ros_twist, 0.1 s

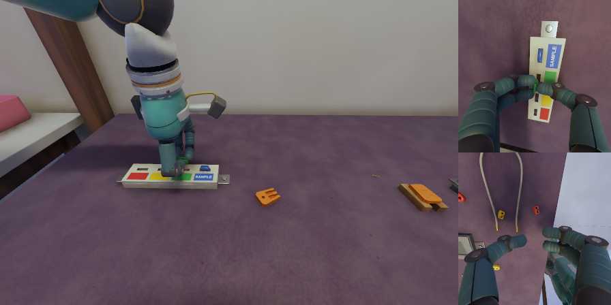R 226 -488 42, 0 0 -100, -99 -10 0, 22, tips 0 -20 129, 12 19 131, -12 19 130. L 449 87 32, 17 0 -99, -98 2 -17, 1, tips 0 11 130, 12 -7 131, -12 -7 130. Base. Head 0 36. Camera 195 0 240, 81 0 -59, 0 -100 0

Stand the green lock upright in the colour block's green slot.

right_twist: {linear: {x: 0.000, y: 0.000, z: 0.000}, angular: {x: 0.00, y: 0.00, z: 0.00}}
right_gripper: {position: 0.022}
right_thumb: {thumb_x: 0.000, thumb_y: 0.000, thumb_z: 0.000}
right_index: {index_x: 0.000, index_y: 0.000, index_z: 0.000}
right_middle: {middle_x: 0.000, middle_y: 0.000, middle_z: 0.000}
left_twist: {linear: {x: -0.004, y: -0.001, z: -0.024}, angular: {x: 0.00, y: 0.00, z: 0.00}}
left_gripper: {position: 0.000}
left_thumb: {thumb_x: 0.000, thumb_y: 0.000, thumb_z: 0.000}
left_index: {index_x: 0.000, index_y: 0.000, index_z: 0.000}
left_middle: {middle_x: 0.000, middle_y: 0.000, middle_z: 0.000}
cmd_vel: {linear: {x: 0.000, y: 0.000}, angular: {z: 0.00}}
head: {pan: 0.00, tilt: 0.00}
